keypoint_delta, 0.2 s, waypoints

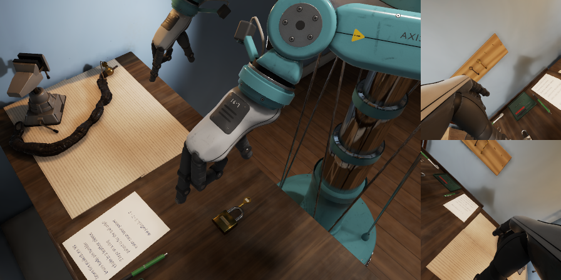R -96 565 697, 0 100 0, -78 0 -63, 72, tips 15 -12 123, 16 105 124, 6 44 74. L 5 407 274, 0 100 0, 78 0 63, 71, tips 15 12 123, 16 -104 124, 6 -44 82. Camera 808, 0 77 64, 100 0 0

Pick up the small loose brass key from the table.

R500500500t500500500i500500500m500500500 L500500500503500503496500497t500500500i500499500m500501494
